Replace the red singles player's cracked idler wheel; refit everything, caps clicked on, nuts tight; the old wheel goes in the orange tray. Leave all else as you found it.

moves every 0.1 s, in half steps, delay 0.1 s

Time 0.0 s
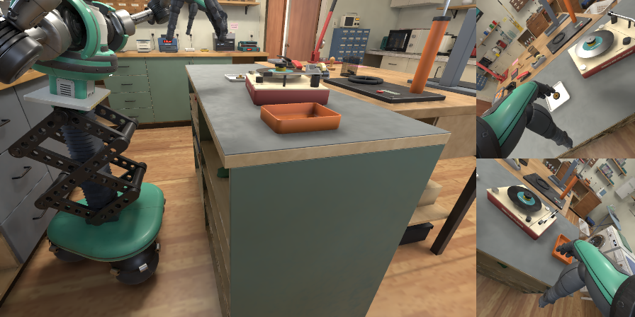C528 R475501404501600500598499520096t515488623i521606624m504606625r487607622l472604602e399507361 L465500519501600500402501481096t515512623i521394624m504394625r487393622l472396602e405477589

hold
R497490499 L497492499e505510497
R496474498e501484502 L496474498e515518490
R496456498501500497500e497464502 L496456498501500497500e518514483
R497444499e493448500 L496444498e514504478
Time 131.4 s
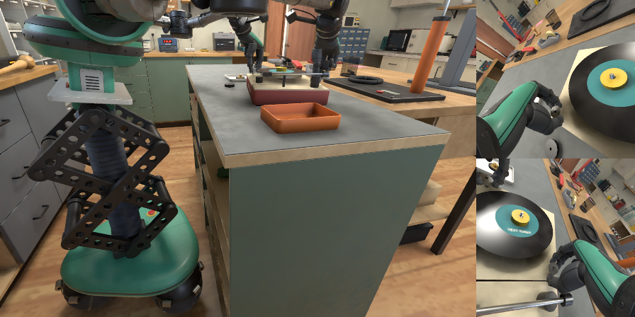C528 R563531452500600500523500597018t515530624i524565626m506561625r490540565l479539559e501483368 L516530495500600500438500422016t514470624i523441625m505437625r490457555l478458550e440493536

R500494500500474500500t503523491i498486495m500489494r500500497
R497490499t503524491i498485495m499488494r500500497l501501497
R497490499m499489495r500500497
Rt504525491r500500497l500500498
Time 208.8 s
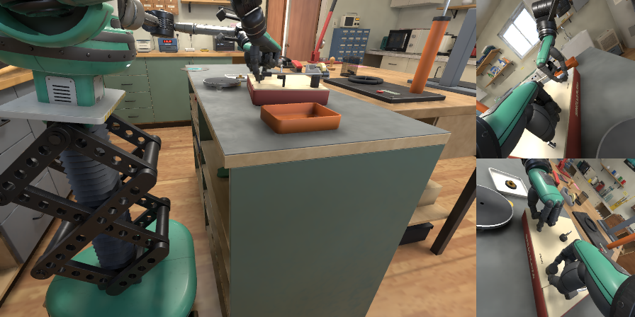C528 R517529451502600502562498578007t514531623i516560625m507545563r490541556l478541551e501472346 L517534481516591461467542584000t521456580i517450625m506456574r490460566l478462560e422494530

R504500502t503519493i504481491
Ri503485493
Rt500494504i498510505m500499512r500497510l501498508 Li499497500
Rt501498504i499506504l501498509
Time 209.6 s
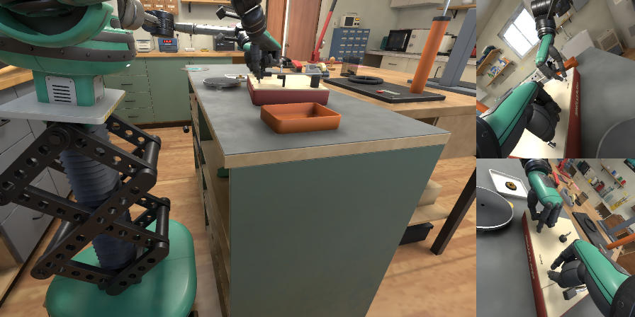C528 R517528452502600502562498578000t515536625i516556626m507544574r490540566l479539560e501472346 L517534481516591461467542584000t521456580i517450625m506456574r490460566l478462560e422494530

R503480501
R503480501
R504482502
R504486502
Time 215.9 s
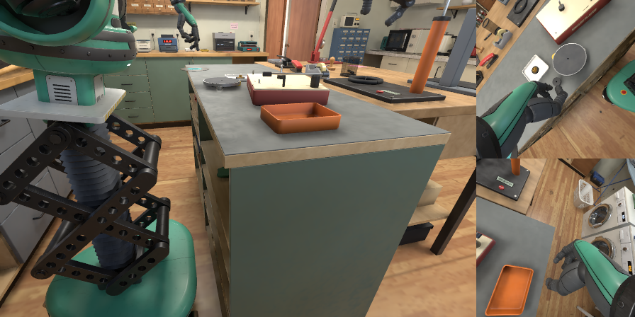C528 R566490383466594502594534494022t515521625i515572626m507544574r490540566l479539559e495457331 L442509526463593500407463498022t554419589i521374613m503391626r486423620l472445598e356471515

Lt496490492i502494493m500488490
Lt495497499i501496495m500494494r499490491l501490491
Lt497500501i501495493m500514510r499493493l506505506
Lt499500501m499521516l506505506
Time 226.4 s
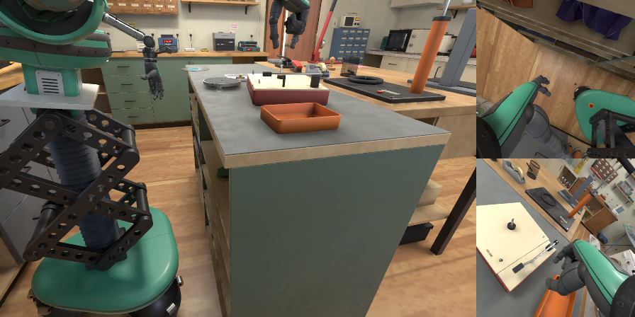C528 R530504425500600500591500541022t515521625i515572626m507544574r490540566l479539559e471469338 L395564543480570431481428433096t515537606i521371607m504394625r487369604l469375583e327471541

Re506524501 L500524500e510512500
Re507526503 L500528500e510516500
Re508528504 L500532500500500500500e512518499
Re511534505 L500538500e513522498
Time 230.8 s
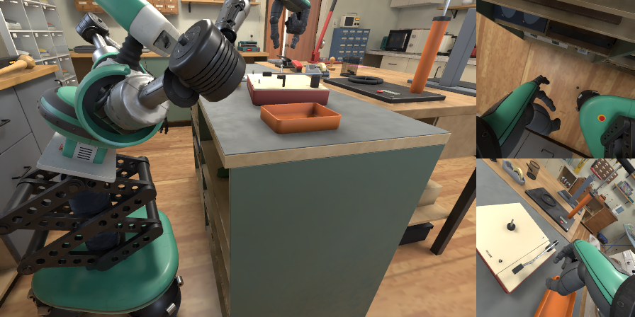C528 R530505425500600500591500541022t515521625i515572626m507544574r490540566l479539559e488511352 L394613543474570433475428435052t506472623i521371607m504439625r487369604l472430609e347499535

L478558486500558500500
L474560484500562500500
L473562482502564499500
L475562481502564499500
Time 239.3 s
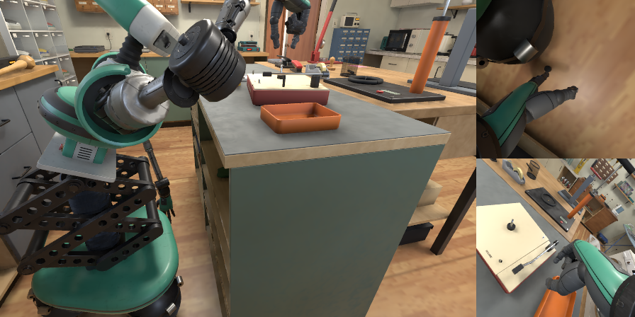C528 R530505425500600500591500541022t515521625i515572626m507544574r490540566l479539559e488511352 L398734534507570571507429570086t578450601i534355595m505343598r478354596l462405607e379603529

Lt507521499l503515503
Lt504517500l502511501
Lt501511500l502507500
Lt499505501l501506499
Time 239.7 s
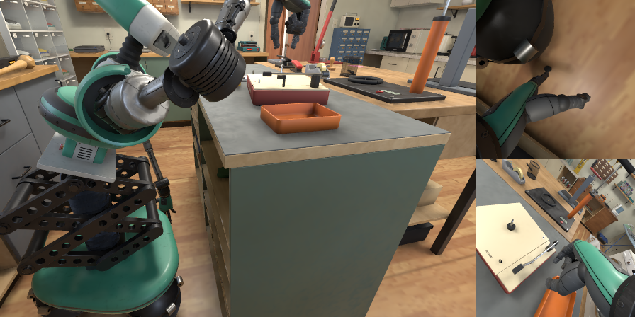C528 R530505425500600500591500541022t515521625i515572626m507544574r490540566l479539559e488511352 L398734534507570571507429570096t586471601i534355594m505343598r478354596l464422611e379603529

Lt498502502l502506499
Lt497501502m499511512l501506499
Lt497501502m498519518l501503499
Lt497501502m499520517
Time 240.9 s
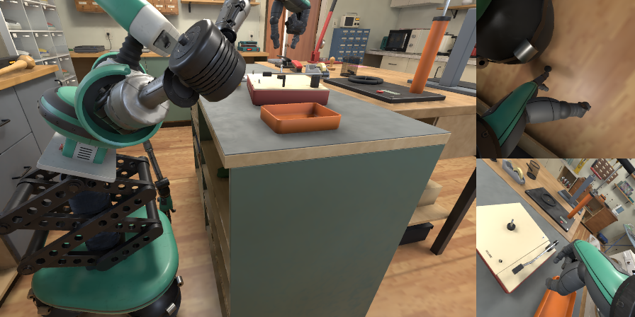C528 R530505425500600500591500541022t515521625i515572626m507544574r490540566l479539559e488511352 L398734534507570571507429570096t576479608i534355594m504376622r478354596l466431609e379603529

Lt496501502
Lt497500502
L499500498t497501502
L494506487502500499500t497501502
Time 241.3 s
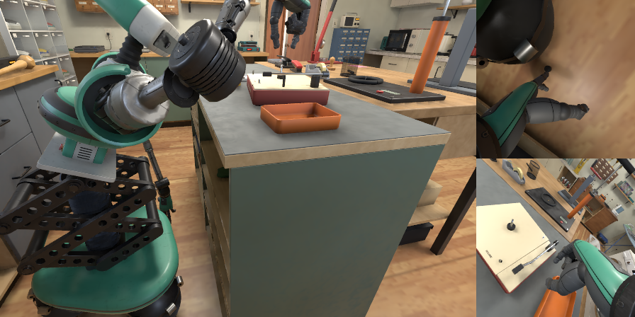C528 R530505425500600500591500541022t515521625i515572626m507544574r490540566l479539559e488511352 L398734534507570571507429570096t572480611i534355594m504376622r478354596l466431609e379603529

L489514476504500499500t497501502
L483520468506500498500t497500502
L483522468506500498500t497500502
L482524471504500499500t497500501
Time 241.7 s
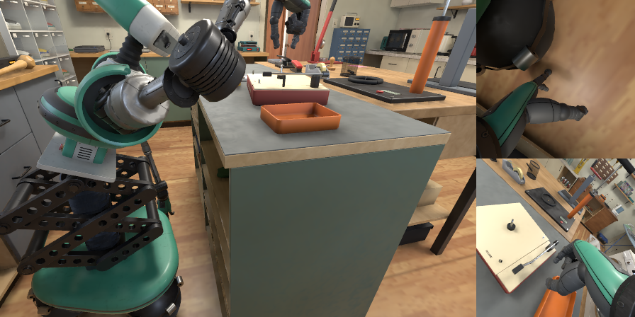C528 R530505425500600500591500541022t515521625i515572626m507544574r490540566l479539559e488511352 L396737530507568573507427568096t568481613i534355594m504376622r478353595l466431609e379605525

L489522476504500499500t497500501
L492520484t497500501
L497516492t497501502
L500510500t496501502
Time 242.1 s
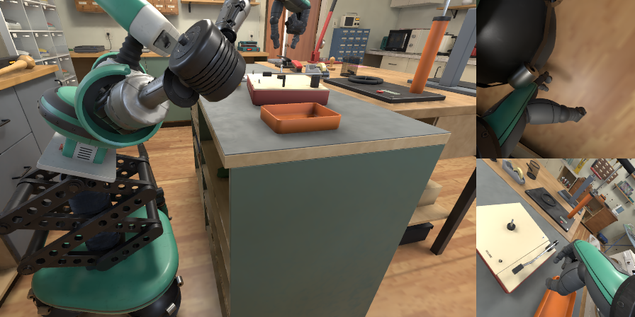C528 R530505425500600500591500541022t515521625i515572626m507544574r490540566l479539559e488511352 L393741525507566575506425566096t564481615i534355594m504376622r478353595l466431609e380609516

hold
Lt496500501
Lt496500501
hold
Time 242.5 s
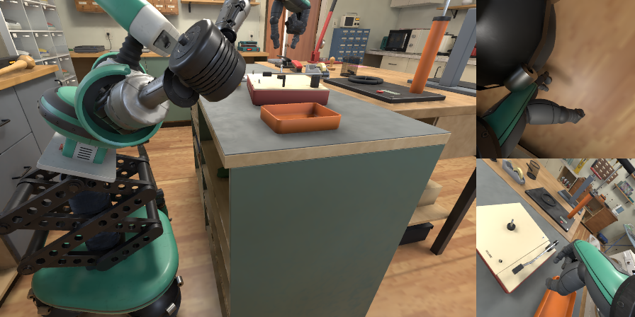C528 R530505425500600500591500541022t515521625i515572626m507544574r490540566l479539559e488511352 L393743525508566575506425566096t559481617i534355594m504376622r478353595l466431609e381610514

Lt496501501
Lt495501502
Lt487501504
Lt472504506
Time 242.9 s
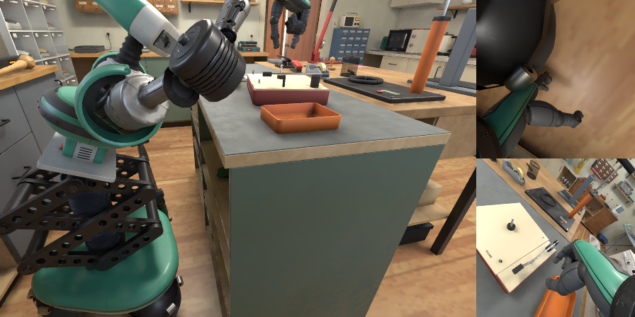C528 R530505425500600500591500541022t515521625i515572626m507544574r490540566l479539559e488511352 L393743525508566575506425566096t555482619i534355594m504376622r478353595l466432609e381610514

Lt467506505e492500496
L499500498t472505502e483502490
Lt484504500e480502485
Le480502485
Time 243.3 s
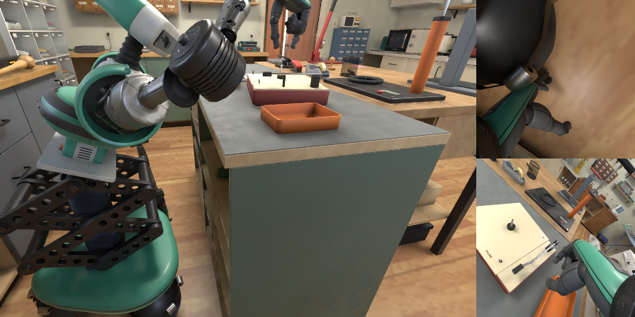C528 R530505425500600500591500541022t515521625i515572626m507544574r490540566l479539559e488511352 L393743525507566575506425566096t520488626i534355594m504376622r478353595l466431609e379610513

Lt498501500e480502482
L499500498e482502481
Le484502480
L499498498t500499500e485502479
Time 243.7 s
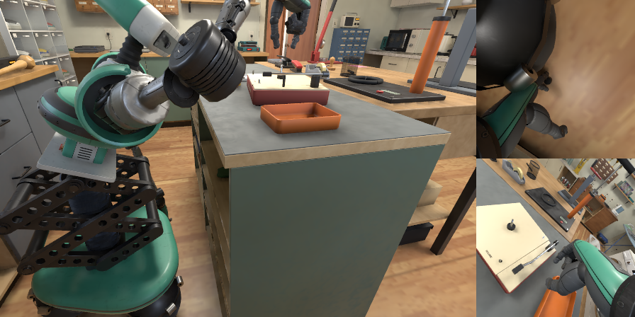C528 R530505425500600500591500541022t515521625i515572626m507544574r490540566l479539559e488511352 L393743525507566575506425566096t513490625i534355594m504376622r477353595l466431609e376611509

L501500497e487502477
L502506499e504506478
L500514500e523508480
L503516501e537508480
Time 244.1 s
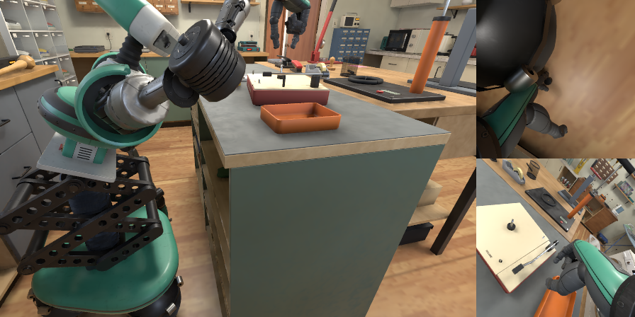C528 R530505425500600500591500541022t515521625i515572626m507544574r490540566l479539559e488511352 L393743525507566575506425565096t513489625i534355594m504376622r477353595l466431609e374612505

L503516501e544508480
L501512502e547506480
L502508503e547504480
L507504514502500499500e549502483
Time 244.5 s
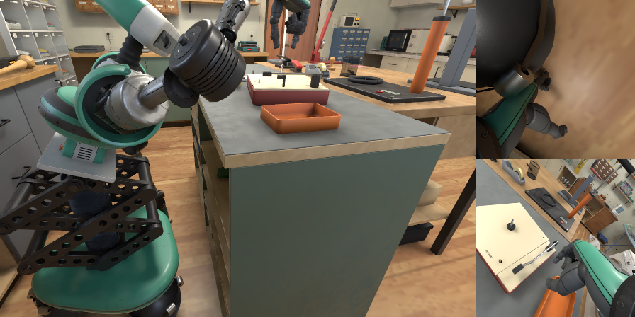C528 R530505425500600500591500541022t515521625i515572626m507544574r490540566l479539559e488511352 L393747525508566575506425565096t513489625i534355594m504376622r477353595l466431609e382614501

L505502507500500500500e551502487
L497504488497500502500e539500490
L494502485e518500495
hold
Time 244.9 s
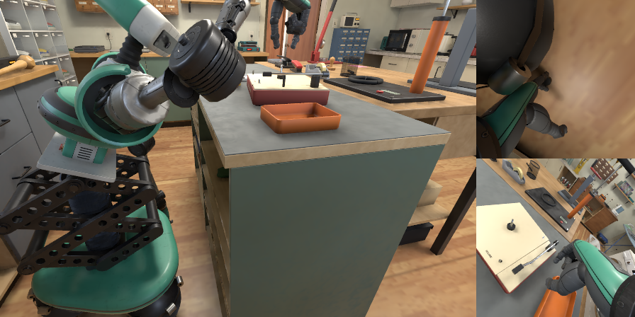C528 R530505425500600500591500541022t515521625i515572626m507544574r490540566l479539559e488511352 L393748525507566574507425566096t513489625i534355594m504376622r477353595l466431609e392614497

L500498500
hold
hold
hold
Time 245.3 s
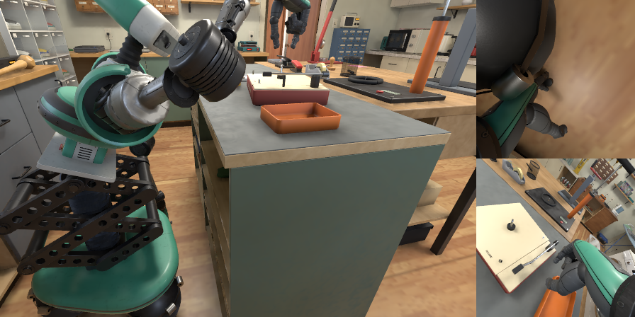C528 R530505425500600500591500541022t515521625i515572626m507544574r490540566l479539559e488511352 L393748525507566575507425566096t513489625i534355594m504376622r477353595l466431609e393614497

hold
L502500496497500499500
L499502496e491500504
L497502495e482500502
L492500498498500501500e482502498
L494500499m502499500
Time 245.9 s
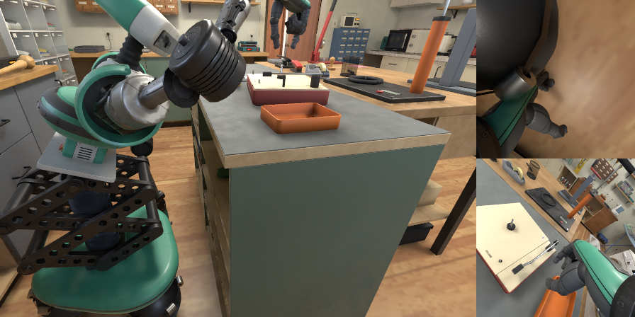C528 R530505425500600500591500541022t515521625i515572626m507544574r490540566l479539559e488511352 L393748524507567574506426567096t513489625i534355594m503377622r477353595l466431609e392614498

L498500497
hold
hold
Lm500499500
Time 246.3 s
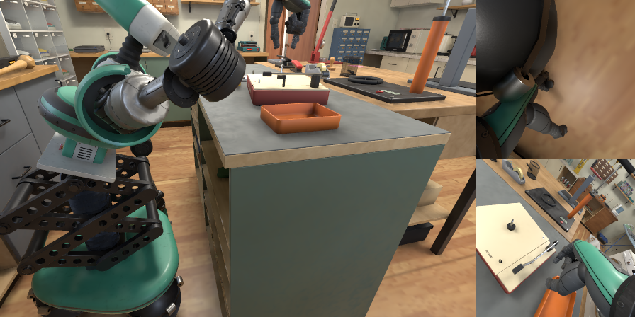C528 R530505425500600500591500541022t515521625i515572626m507544574r490540566l479539559e488511352 L393748524507568573507426567096t513489625i534355594m504377622r477353595l466431609e391614497

L499500498500500500500
hold
Lm500498499
Lm500497498
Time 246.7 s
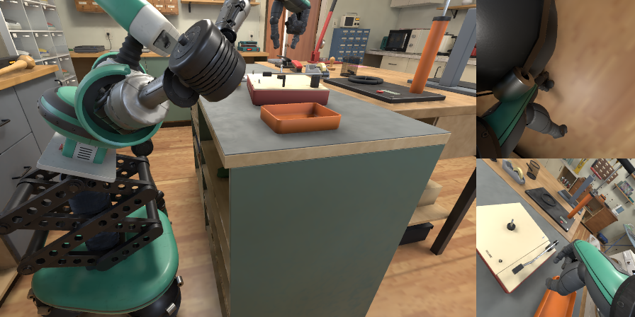C528 R530505425500600500591500541022t515521625i515572626m507544574r490540566l479539559e488511352 L393748524507568573507427568096t513489625i534355594m504377622r477353595l466431609e391614498

Lm499497498
L499500498m499496498
L498500501
L498498504503500501500
L499498506504500499500m500497499e495502496
L500498507506500498500m502498500e497500499
L500498510m503499501
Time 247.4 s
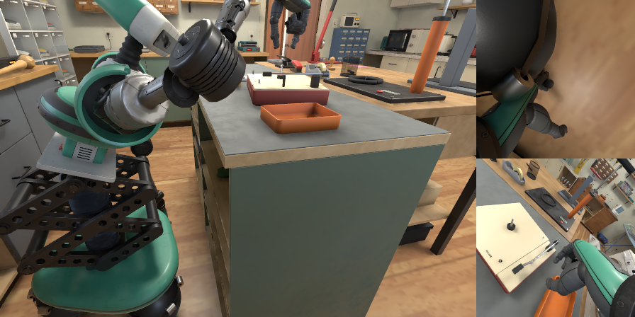C528 R530505425500600500591500541022t515521625i515572626m507544574r490540566l479539559e488511352 L392748524507567574507426567096t514489625i534355594m503376621r477353595l466431609e391614497

L499496513507500500500m504500501
L499496516m504501502e486502493
L500494517510500500500m504502502e486502493
Lm504503502e484502491
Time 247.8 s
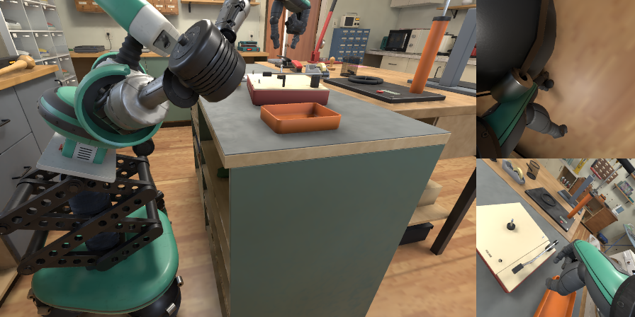C528 R530505425500600500591500541022t515521625i515572626m507544574r490540566l479539559e488511352 L392748524508568573506426568096t514489625i534355594m504375621r477353595l466431609e392614498

L499496516511502502500m503504503
Lm503506503
Lm502508503
hold
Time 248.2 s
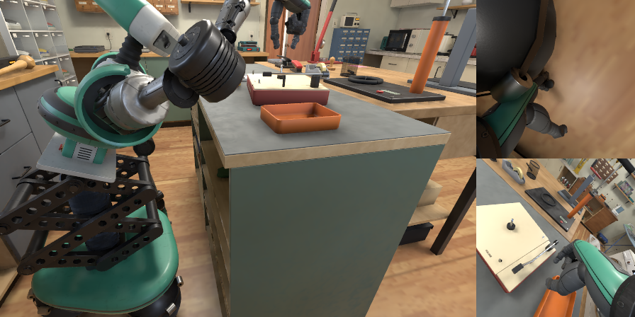C528 R530505425500600500591500541022t515521625i515572626m507544574r490540566l479539559e488511352 L392748524508568573506427568096t514489625i534355594m505377622r477353595l466431609e393614499

Lm499502500
Lm498496498
L500496500m498495498
Lm499496499
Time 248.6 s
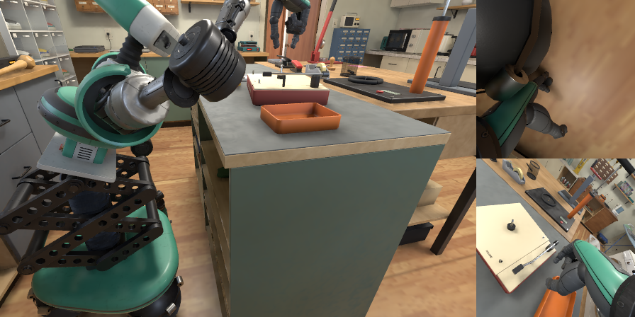C528 R530504425500600500591500541022t515521625i515572626m507544574r490540566l479539559e488511353 L392747527508565576507424564096t513489625i534355594m505380623r477353595l466431609e390614498

Le484500487
L500496500e472502480
L495496503e474502484
L498498504
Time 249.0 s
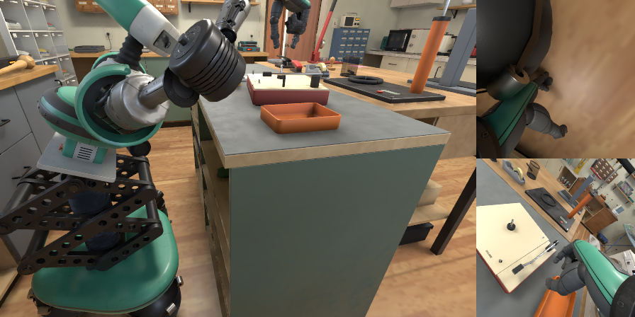C528 R530505425500600500591500541022t515521625i515572626m507544574r490540566l479539559e488511352 L392747527508564576507423564096t514489625i534355594m504377622r477353595l466431609e387614496

L496498508
L496498508
L496498508
L497500507
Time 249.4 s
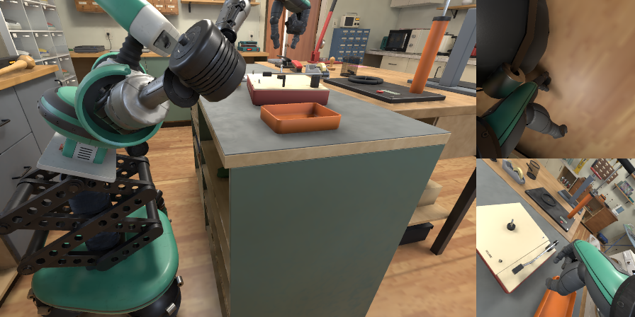C528 R530505425500600500591500541022t515521625i515572626m507544574r490540566l479539559e488511352 L391747528508564576507423564096t514489625i534355594m504377622r477353595l466431609e385614495

L498500504
hold
hold
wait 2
Lm500485493
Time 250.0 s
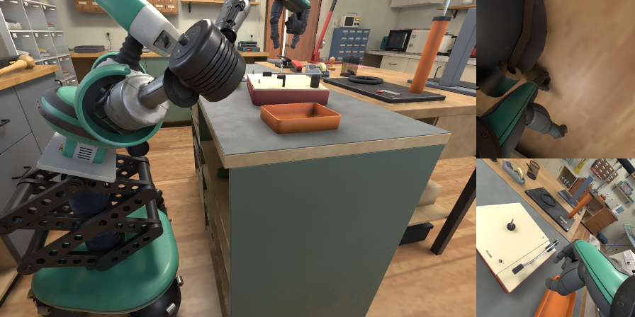C528 R530505425500600500591500541022t515521625i515572626m507544574r490540566l479539559e488511352 L391747529508564576507423564096t514489625i534355594m504377622r477353595l466431609e386614496

hold
Lm500483489
Lm500479485
Lm501479485
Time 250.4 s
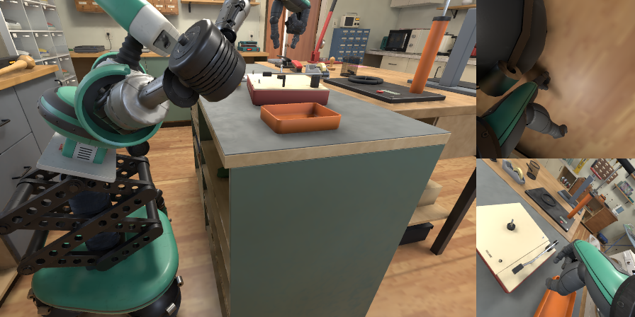C528 R530505425500600500591500541022t515521625i515572626m507544574r490540566l479539559e488511352 L391747529508564576507423564096t514489625i535354594m504371620r477353595l466431609e386614496

Lm501479484
L499500496
Lm501479484
Lt500501500
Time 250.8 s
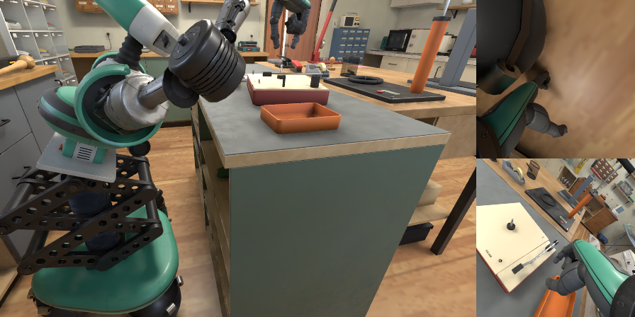C528 R530505425500600500591500541022t515521625i515572626m507544574r490540566l479539559e488511352 L391747530508565576506424564096t514489625i535354593m504371620r477353595l466431609e387614497

hold
hold
L499498496503500501500
L498496494
L498494494
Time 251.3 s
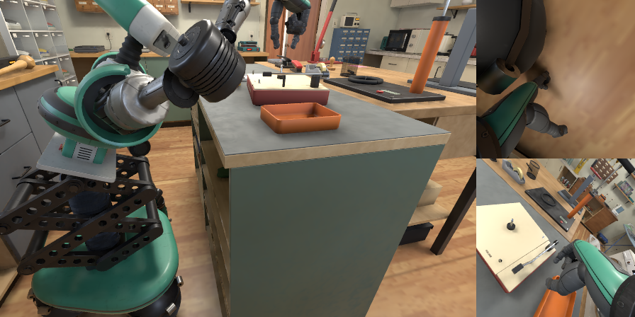C528 R530505425500600500591500541022t515521625i515572626m507544574r490540566l479539559e488511352 L391747530508565576506424564096t514490625i535354593m504371619r477353595l466431609e387614497

Lm501479484
Lm501480484
Lm502480483
hold
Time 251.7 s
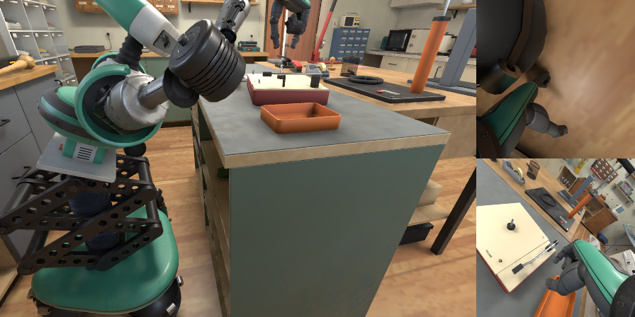C528 R530505425500600500591500541022t515521625i515572626m507544574r490540566l479539559e488511352 L391746530508564576506423564096t514490625i536354593m504365616r477353595l466431609e383614495

Lm502483486
Lm502485488
Lm502486489
Lm502487491
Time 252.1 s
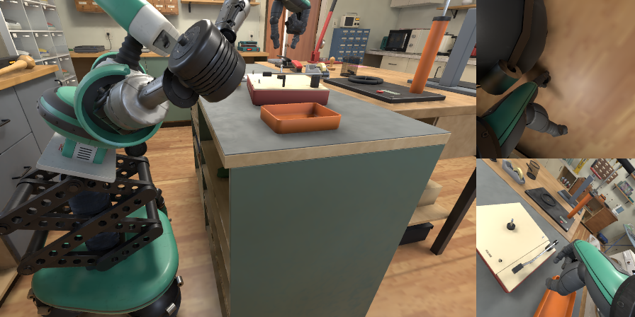C528 R530505425500600500591500541022t515521625i515572626m507544574r490540566l479539559e488511352 L391747529508566575506424565096t514490625i536354593m504366616r477353595l466431609e385614496

Lt500501500m502488492
Lm502489493
L499488503m502489493
L501482502
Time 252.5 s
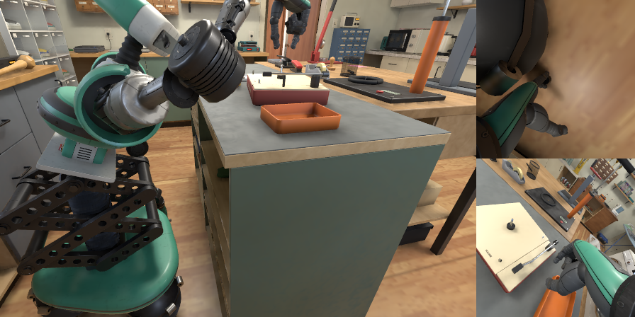C528 R530505425500600500591500541022t515521625i515572626m507544574r490540566l479539559e488511352 L391747528508567574506425566096t514490625i536355594m504368617r477353595l466431609e386614497

L499480498
L502480499m503492495
L499482503m503498500
L499486503m502504505
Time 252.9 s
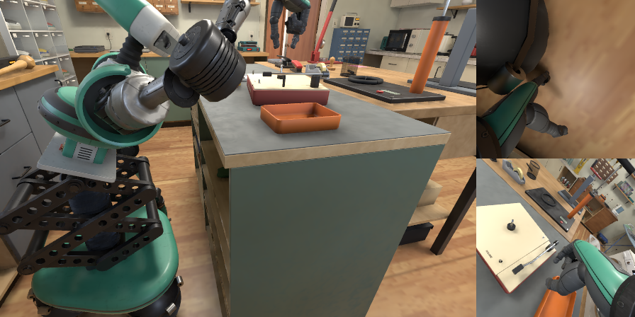C528 R530504425500600500591500541022t515521625i515572626m507544574r490540566l479539559e488511353 L391744529508565576506424564096t514491625i536354594m505357610r477353595l466431609e376614492

L500492500m500511509
Lm500511508
Lm500509506
Lt500501500
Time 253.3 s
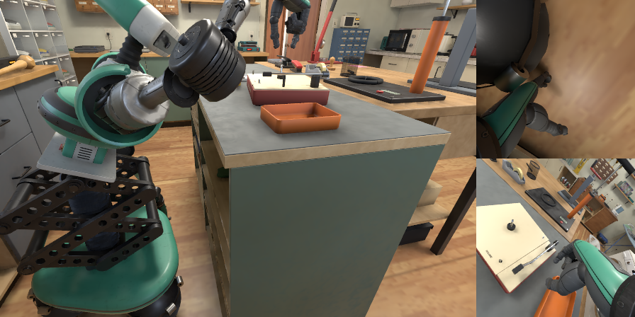C528 R530504425500600500591500541022t515521625i515572626m507544574r490540566l479539559e488511352 L391742529508564577507423563096t514491625i534354594m506365618r477353595l466431609e373613490

hold
hold
hold
hold
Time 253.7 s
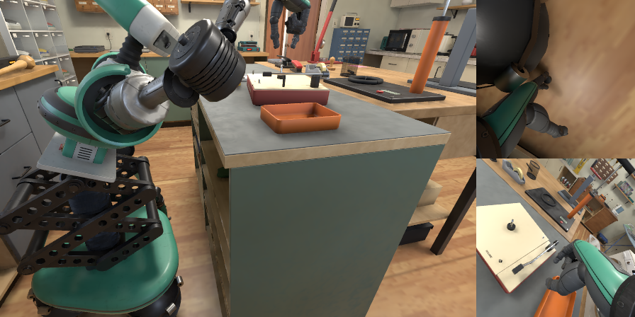C528 R530505425500600500591500541022t515521625i515572626m507544574r490540566l479539559e488511352 L391742529508564577506423563096t514492625i534354594m506370621r477353595l466431609e373613490

Lt500499500
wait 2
Lt501509499m499505501
Lm499503500
Lm499502499
Lt500504500
hold
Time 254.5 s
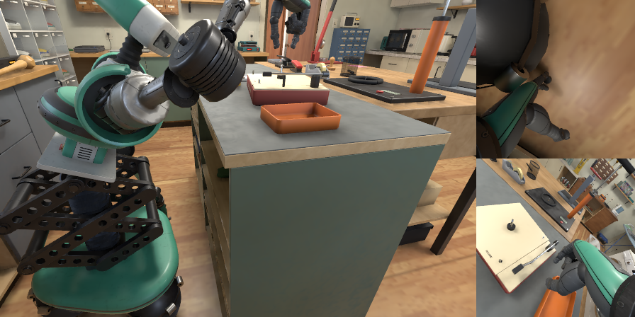C528 R530505425500600500591500541022t515521625i515572626m507544574r490540566l479539559e488511352 L391742529508564577507423563096t515500624i534354594m505374621r477353595l466431609e373613490

Lt501500500
hold
Lt500499500
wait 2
Lt501504500l496502500
L498498501t501504500e492498517
Ll496502500e490496528
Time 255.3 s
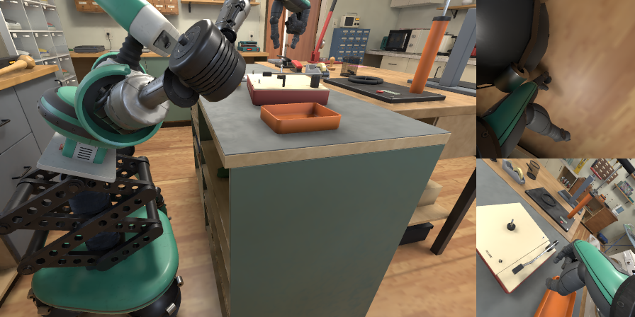C528 R530505425500600500591500541022t515521625i515572626m507544574r490540566l479539559e488511352 L391742529508564577506423563096t515502625i534354594m504373621r477353595l464433609e373613490

Lt501503500l496501500e491496530
L500500500l496501500e495498528
L499500503l496501500e498498528
Lt499501499l496502499e499498527
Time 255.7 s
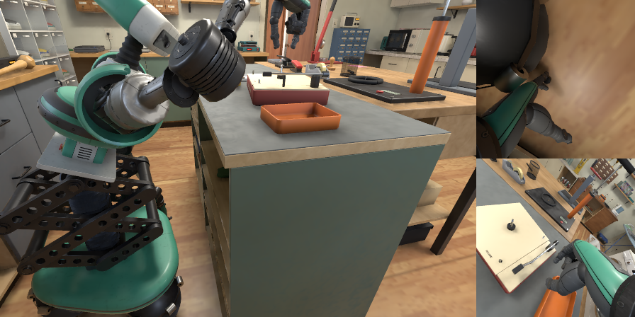C528 R530505425500600500591500541022t515521625i515572626m507544574r490540566l479539559e488511352 L391742529508564577507423563096t516506625i534354594m504373621r477353595l459434609e371612496

Lt498501499l496502499e502498528
L498500501t499501499l496502499e502498528
Lt501502500l496501499e506496527
L499500503t501502500e507498524
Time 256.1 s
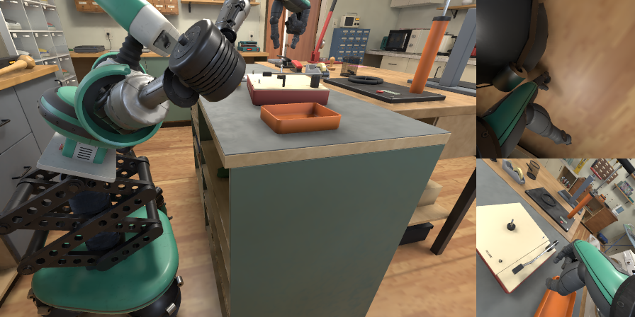C528 R530505425500600500591500541022t515521625i515572626m507544574r490540566l479539559e488511352 L391742529508564576506423564096t515507624i534354594m504373621r477353595l457434608e371612502

Ll496501499e505498514
L498500501501500497500t501502500
L498500501t500502499l496501499
L497502499499500496500t498501499
